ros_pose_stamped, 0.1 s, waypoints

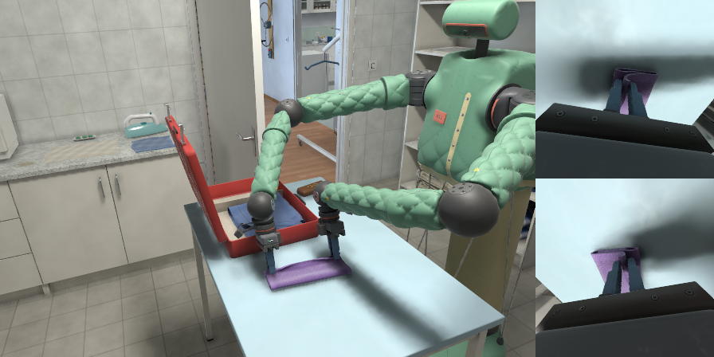R 869 51 33, 0 32 -95, -9 -94 -32, 13. L 647 71 34, 0 32 -95, 8 95 32, 13. Base. Camera 1218 1010 808, -31 -86 -41, -93 36 -4
right_pose: {position: {x: 0.8695, y: 0.0510, z: 0.0326}, orientation: {x: -0.986, y: 0.042, z: 0.009, w: 0.164}}
right_gripper: {position: 0.0130}
left_pose: {position: {x: 0.6474, y: 0.0709, z: 0.0343}, orientation: {x: -0.039, y: -0.986, z: -0.161, w: 0.007}}
left_gripper: {position: 0.0129}
base: {forward: 0.0000, left: 0.0000, turn_left: 0.000}

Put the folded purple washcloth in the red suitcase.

right_pose: {position: {x: 0.8683, y: 0.0393, z: 0.0344}, orientation: {x: -0.995, y: 0.043, z: 0.004, w: 0.096}}
left_pose: {position: {x: 0.6461, y: 0.0597, z: 0.0360}, orientation: {x: -0.040, y: -0.995, z: -0.093, w: 0.004}}
base: {forward: 0.0001, left: 0.0003, turn_left: 0.000}
